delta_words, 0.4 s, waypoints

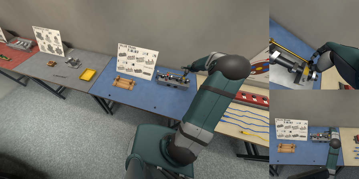R 477 634 581, 0 100 0, 46 0 89, 8, tips 12 30 124, 20 62 125, 6 44 71. Base. Camera 780, 0 84 54, 100 0 0

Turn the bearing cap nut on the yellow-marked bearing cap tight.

R right 0 close 8t498513499i504487498m500500499 B500500500
